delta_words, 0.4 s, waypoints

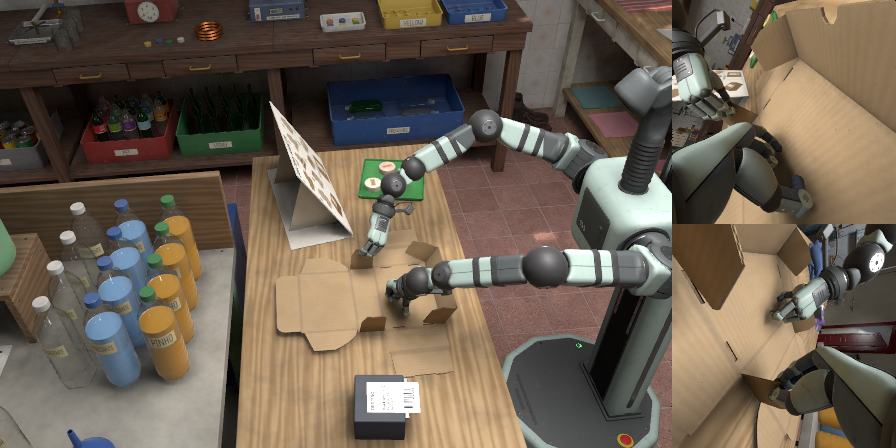R 30 1190 1242, -49 87 0, -1 0 -100, 0, tips 12 33 104, 16 43 104, 4 44 105, -11 44 102. L 105 1248 1099, -13 99 -7, 32 -2 -95, 25, tips 16 -13 90, 14 -65 90, 5 -37 63, -9 -34 55. Base. Camera 2069, -3 65 76, 100 5 0

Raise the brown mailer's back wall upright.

R right 23 up 2 near 3 cw 2 tipright 6t503521490i500491496m500494497r500496498 L right 2 down 20 near 3 tipnear 1 tipright 1 open 8t500501500i497486506r500500500 B500500500
